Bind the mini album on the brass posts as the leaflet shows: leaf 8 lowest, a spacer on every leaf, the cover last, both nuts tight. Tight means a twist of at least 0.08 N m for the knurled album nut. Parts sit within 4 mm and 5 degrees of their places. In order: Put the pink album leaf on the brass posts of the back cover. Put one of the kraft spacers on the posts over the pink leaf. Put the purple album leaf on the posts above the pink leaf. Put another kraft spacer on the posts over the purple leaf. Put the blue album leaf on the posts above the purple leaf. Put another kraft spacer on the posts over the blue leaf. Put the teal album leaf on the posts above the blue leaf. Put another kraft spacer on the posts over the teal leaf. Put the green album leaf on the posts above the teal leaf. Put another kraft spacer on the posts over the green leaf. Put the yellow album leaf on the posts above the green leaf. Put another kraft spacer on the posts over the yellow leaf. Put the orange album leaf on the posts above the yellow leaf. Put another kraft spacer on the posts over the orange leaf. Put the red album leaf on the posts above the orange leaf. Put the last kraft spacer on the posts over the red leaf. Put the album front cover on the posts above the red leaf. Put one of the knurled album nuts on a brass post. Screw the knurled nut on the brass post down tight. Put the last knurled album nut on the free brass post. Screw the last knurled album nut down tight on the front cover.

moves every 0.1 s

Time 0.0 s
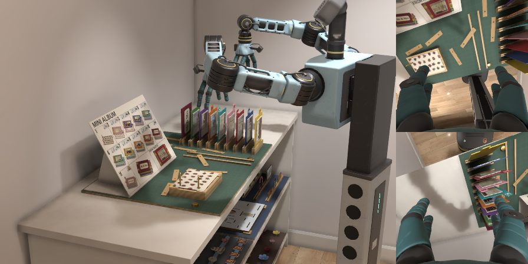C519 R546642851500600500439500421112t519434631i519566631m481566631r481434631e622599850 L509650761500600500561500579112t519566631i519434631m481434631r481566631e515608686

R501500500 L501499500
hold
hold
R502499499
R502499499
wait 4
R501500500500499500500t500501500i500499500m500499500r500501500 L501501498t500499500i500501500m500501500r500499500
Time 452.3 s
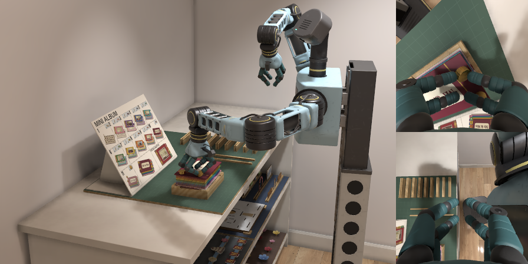C519 R568633776517588545593500464011t519487630i519514631m481514631r481486631e589578821 L493701699495600507415500447013t519515608i519486608m481489607r481511607e541640634

L508501502501540501500
L509501501500540501500i500502500
L509501501500540500500
L509502500500540500500
L509502499500540500500
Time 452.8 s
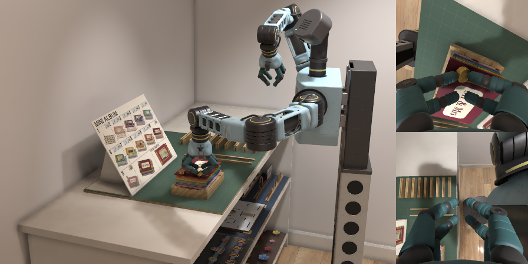C519 R568633776517588545593500464011t519487630i519514631m481514631r481486631e589578821 L496701700500600509400500503013t519515608i519486608m481488607r481512607e541641634

L509501498500540500500
L509501497500540500500
L509502496500540499500e501497498
L508502495501539499500
L507502494501539499500
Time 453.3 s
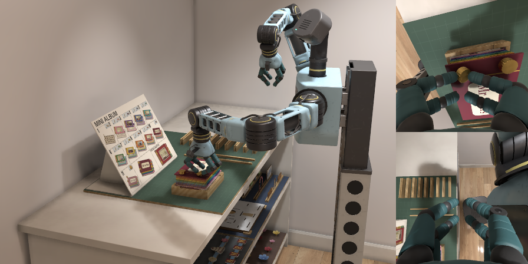C519 R568633776517588545593500464011t519487630i519514631m481514631r481486631e589578821 L499701699505600507418500558013t519516608i519486608m481488607r481512607e542640634

L507502494500540500500i500501500
L507502493500540500500
L506502492500539500500
L499500501500488500500
hold
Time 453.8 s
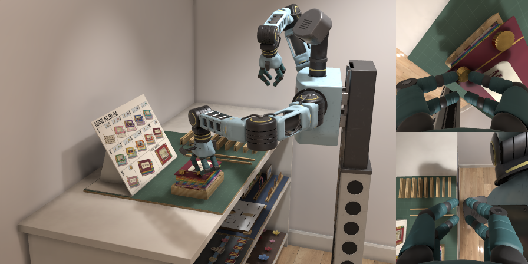C519 R568633776517588544593500464011t519487630i519514631m481514631r481486631e589578821 L500701698507600504452500588013t519516608i519486608m481488607r481512607e542640634

hold
hold
L501500500
hold
L501499500
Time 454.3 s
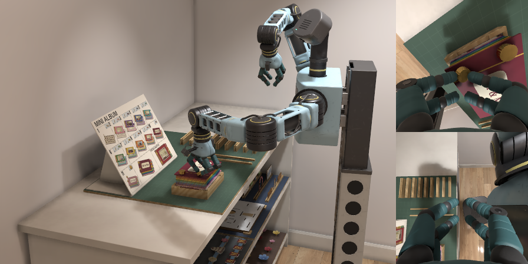C519 R568633776517588545593500464011t519487630i519514631m481514631r481486631e589578821 L500701698506600506435500576013t519516608i519486608m481488607r481512607e541641634

L501497500i500502499
L501495501t500497499i500503498m500501500r500499500
L502494502501499500500t500496499
L502494503500497500500t500498500i500501500m500499501r500501501
L501496505500495500500
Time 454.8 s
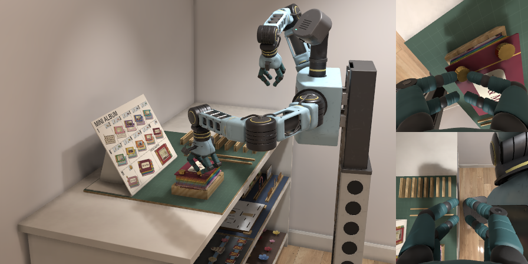C519 R568633776517588545593500464011t519487630i519514631m481514631r481486631e589578821 L500699699506600506434499575013t519515609i519486608m481489607r481511607e542640634

L500497507500493500500
L500498508500492500500i500501499
L500499508500492500500t500499499i500501499m500499501r500501501
L500499508500492500500m500498501r500502501
L500499508500492500500
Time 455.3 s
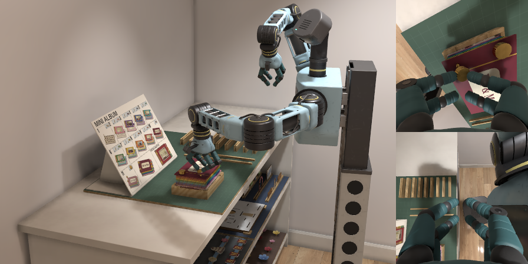C519 R568633776517588545593500464011t519487630i519514631m481514631r481486631e589578821 L499699701506600507426500568013t519515609i519485609m481487608r481513608e540640635

L500499508500491500500i500501500
L501499508500491500500
L501500508500491500500i500501499m500501500r500499500
L500500508500492500500i500502499
L500499508501492500500
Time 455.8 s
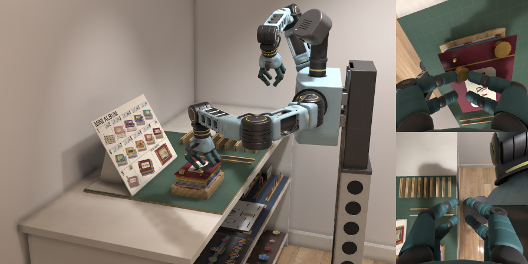C519 R568633776517588545593500464011t519487630i519514631m481514631r481486631e589578821 L499699705505600508418500557013t519515609i519485609m481486608r481514608e538641637

L500499508501492500500
L501500508500491500500
L501501507500492500500e495497505
L501502506500493500500m500499500r500501500
L500502504t500499500i500501500
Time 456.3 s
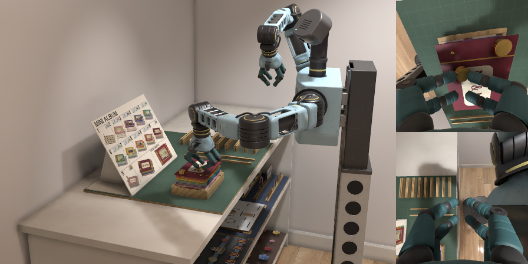C519 R568633776517588545593500464011t519487630i519514631m481514631r481486631e589578821 L499699708505600509412500547013t519515609i519485609m481487608r481513608e537640638

L501504502500498500500
L501504501
L501504501i500501499
L501503501
L501503501
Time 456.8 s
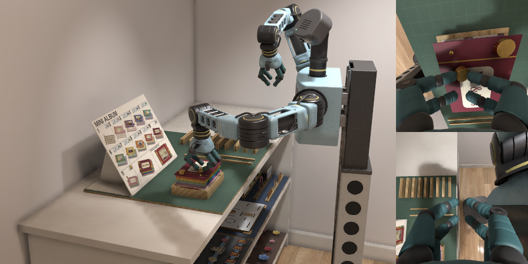C519 R568633776517588545593500464011t519487630i519514631m481514631r481486631e589578821 L499701708504600509411500546013t519515609i519485609m481486608r481514608e536640639

hold
Li500502499m500501500r500499500
hold
Lt500499500
hold
hold
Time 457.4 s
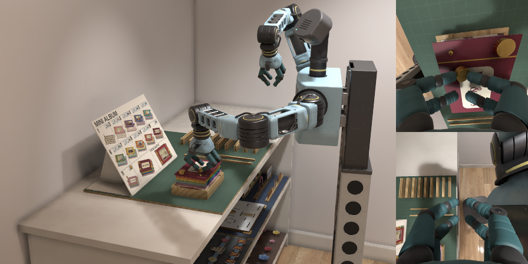C519 R568633776517588545593500464011t519487630i519514631m481514631r481486631e589578821 L498701708504600509411500546013t519514608i519485608m481487608r481513608e536640639

L501501500i500501500
L501500500t500500501i500501500
L502500500t500502500i500498500m500498500r500502500
L502500499t500501500i500499500m500499500r500501500
L503500499t500503500i500497500m500497500r500503500
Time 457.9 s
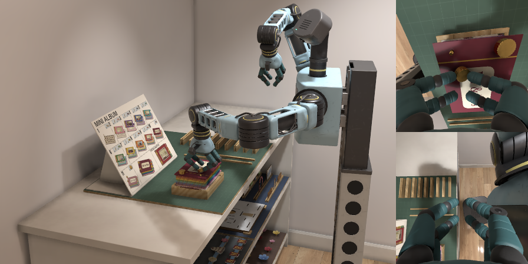C519 R568633776517588545593500464011t519487630i519514631m481514631r481486631e589578821 L499701708504600509411500546015t519515608i519484608m481486608r481514608e536640639

L503500499t500505500i500495500m500495500r500505500
Lt500510500i500492500m500491500r500509500
L503501500t500510501m500492501r500508501
L502502500t500506501
Lt500501501
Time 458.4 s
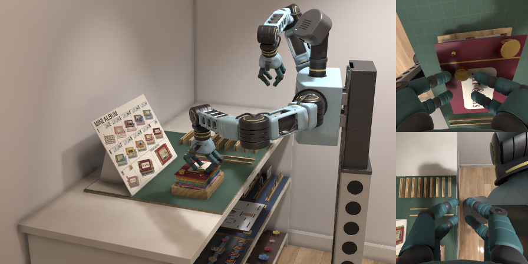C519 R568633776517588545593500464011t519487630i519514631m481514631r481486631e589578821 L499702708505600509411500546033t519525609i519476608m481477609r481523609e537641638

L501501500t500499500
Li500500501
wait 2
L502501501t500499499i500502499m500502499r500498499
L502502501t500496498i500506497m500506497r500494497
Lt500498499i500502499m500503499r500498499
